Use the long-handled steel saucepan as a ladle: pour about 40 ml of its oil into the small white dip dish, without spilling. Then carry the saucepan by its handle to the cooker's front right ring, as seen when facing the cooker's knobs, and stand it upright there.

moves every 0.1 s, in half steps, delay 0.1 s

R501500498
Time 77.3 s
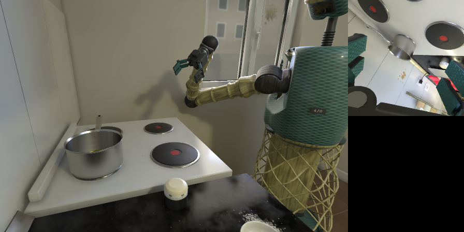C518 R513523472443566451578524442112e534576577

hold
R498500496501498498500
R493500489504494498500
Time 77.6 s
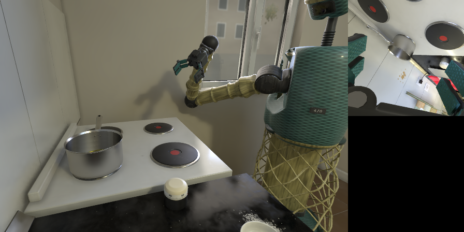C518 R513523472443566451578524442112e534576577

R490502481508490496500
R485504475509486495500
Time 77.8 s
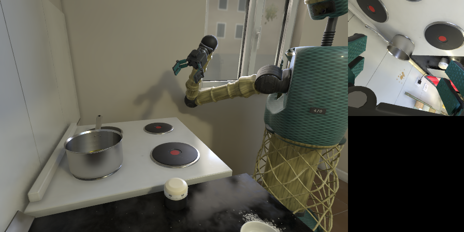C518 R512523471446568451580524445112e532573577

R480506468512482492500
R476508463513478490500
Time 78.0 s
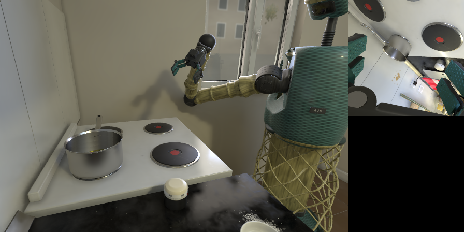C518 R510523468449570450583524449112e531572576

R473510457514476489500
R470512452513472487500
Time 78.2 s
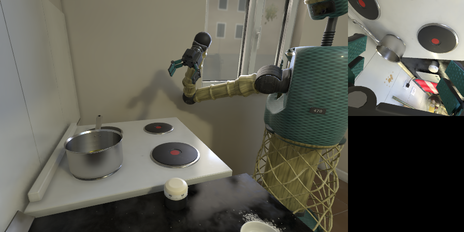C518 R507525463458576450589523460112e528566575

R468514448514470486500
R465516445515470484500
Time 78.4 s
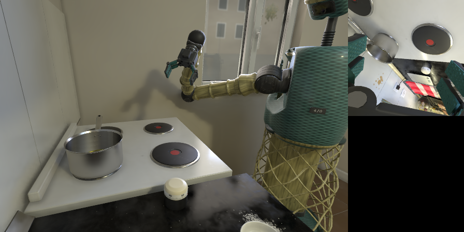C518 R504526459465579450592521468112e526563574

R462520443514468483500
R460522442512468482500
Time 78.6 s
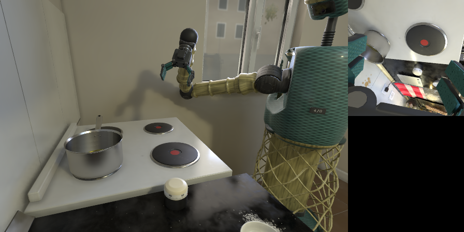C518 R500528454475584452597517480112e523557572

R457522442510468482500
R453522441508470481500
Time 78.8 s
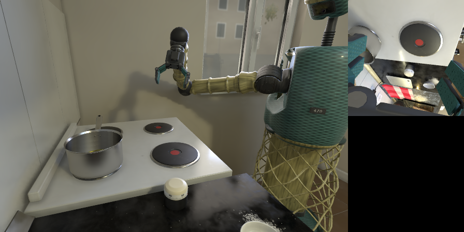C518 R495531447488588454599510493112e520550569

R450524441505472481500
R447524444504474483500
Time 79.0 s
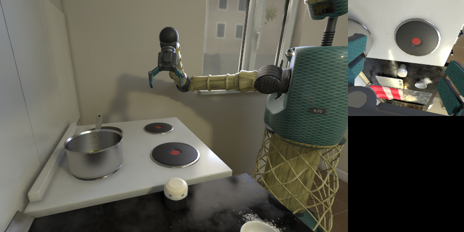C518 R490533441500590456600502504112e517542565

R445522447501476483500
R440518451500480484500
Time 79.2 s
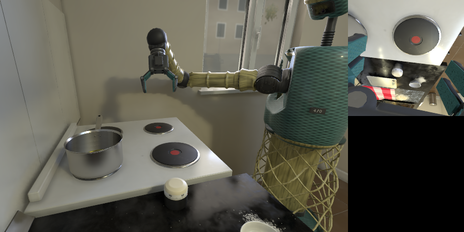C518 R484536435511590458599495515112e514535561

R434516454497484487500
R433514458493488489500
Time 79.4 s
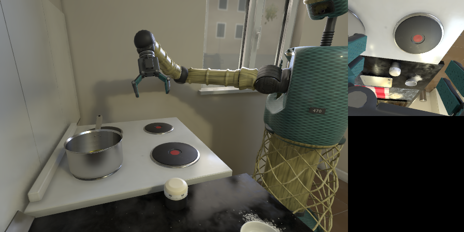C518 R477538430520589460597488523112e511527556

R431510462492492494500e490436458
R430504466493494496500
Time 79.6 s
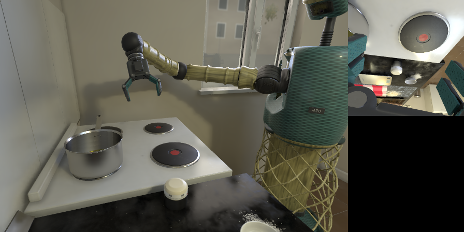C518 R467541424528587459594483529112e509516548

R426496471490496500500
R428494475490498502500e494446454
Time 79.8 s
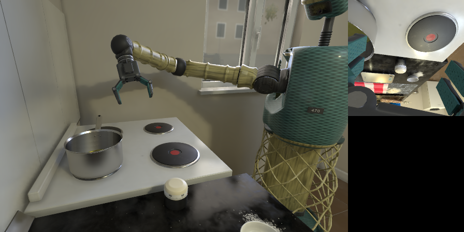C518 R461541422530585458593482531112e508512545

R432488478491500505500e497448456
R436480484489502507500e499456460
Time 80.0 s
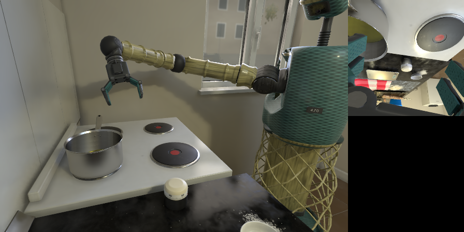C518 R452542419531584455593483533112e508506540

R442480486490502510500e499464463
R446476487491502511500e500468462
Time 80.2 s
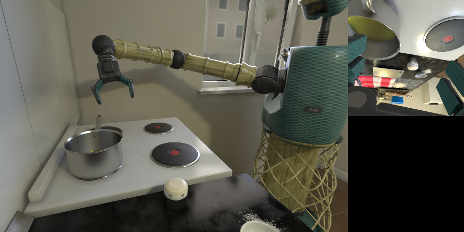C518 R444540418530582452593486533112e508500535

R454474490493502512500e499474463
R459474493494502511500e499480463
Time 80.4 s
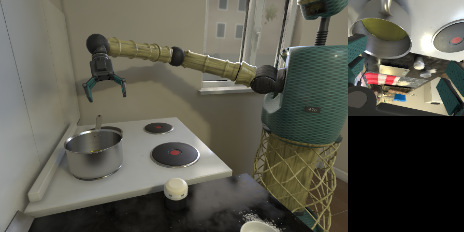C518 R437538417527582449594490533112e508496532

R468476495494502511500e498486467
R474482497495502509500e496496471
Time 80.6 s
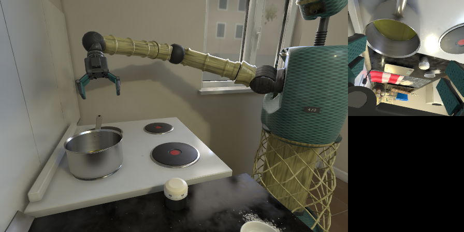C518 R430535416523581446594495533112e509490528

R481486498496502507500e494500472
R491492498
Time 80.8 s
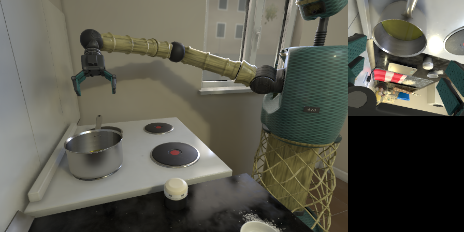C518 R427534416521581445594498533112e509490527

R500496497
hold
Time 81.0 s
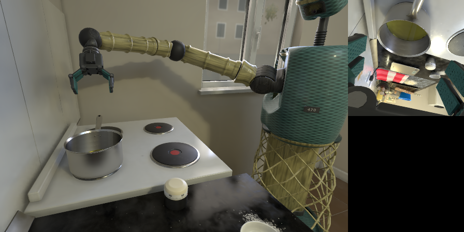C518 R426533416519581444595500532112e509488527

hold
R504502501
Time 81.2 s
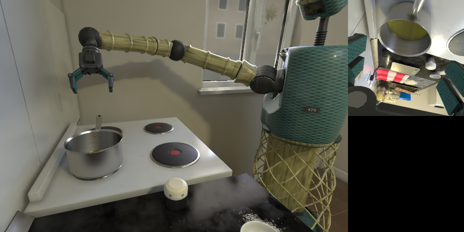C518 R426532416519581444595500532112e509488526

hold
hold
hold
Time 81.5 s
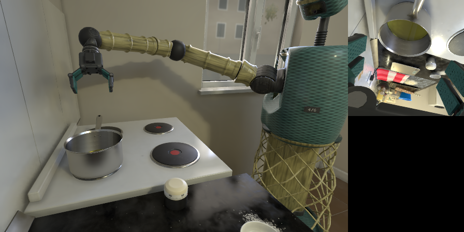C518 R426532416519581444595500532112e509488526

R507504501
R509504502
R507502501
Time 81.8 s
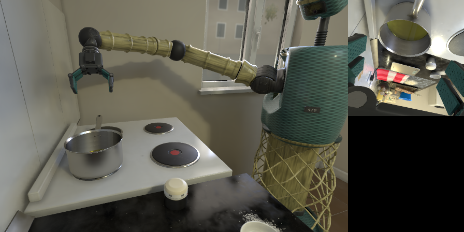C518 R426533416519581444595500532112e509488526

hold
hold
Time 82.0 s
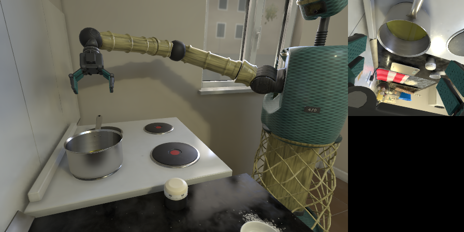C518 R426533416519581444595500532112e509489527

R504516501502500501483
R503534505504500501470
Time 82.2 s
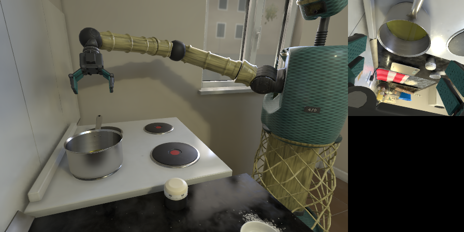C518 R426533416519581444595500532112e509489527

R501562511509500502500
R498584512512502504480
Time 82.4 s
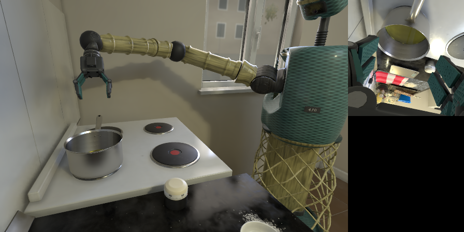C518 R426537417518582446595500532081e509490527

R497600516513502506500
R497604516515500504485e490532481
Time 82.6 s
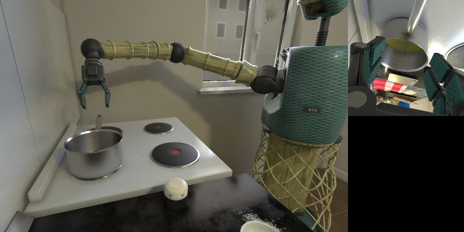C518 R425550418516586451595500531069e508493528

R499608514513500503500e489526473
R499604507510500503495e487532471
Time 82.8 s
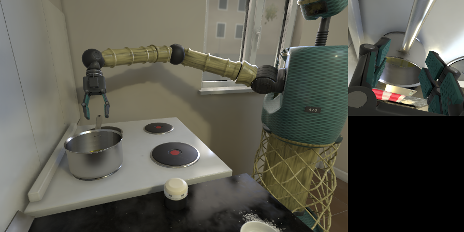C518 R425559420516588455595500532056e508494527

R502594507509500505500e487534474
R503576505507500504500
